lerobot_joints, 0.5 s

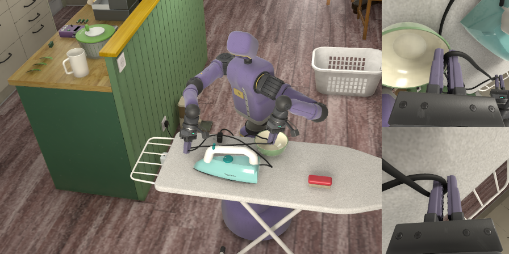R joints 97 -4 -82 52 -112 71 -46, 521 84 912, 45 19 -87, 86 17 48, 5. L joints 142 101 -100 117 -85 105 97, 282 359 986, 31 -5 -95, 93 -19 31, 5. Torso joints 272. Camera 1345 1321 2194, -45 -65 -61, -77 63 -9
{"right_j1.pos": 96.8, "right_j2.pos": -4.1, "right_j3.pos": -82.0, "right_j4.pos": 51.6, "right_j5.pos": -111.8, "right_j6.pos": 70.8, "right_j7.pos": -45.5, "right_grip.pos": 8, "left_j1.pos": 142.2, "left_j2.pos": 101.4, "left_j3.pos": -100.5, "left_j4.pos": 117.4, "left_j5.pos": -84.6, "left_j6.pos": 105.2, "left_j7.pos": 96.9, "left_grip.pos": 8, "t1.pos": 271.8}

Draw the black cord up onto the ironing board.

{"right_j1.pos": 96.2, "right_j2.pos": -4.4, "right_j3.pos": -82.0, "right_j4.pos": 51.2, "right_j5.pos": -112.4, "right_j6.pos": 69.8, "right_j7.pos": -43.2, "right_grip.pos": 7, "left_j1.pos": 141.9, "left_j2.pos": 101.2, "left_j3.pos": -100.5, "left_j4.pos": 117.6, "left_j5.pos": -84.9, "left_j6.pos": 105.2, "left_j7.pos": 97.0, "left_grip.pos": 7, "t1.pos": 271.9}
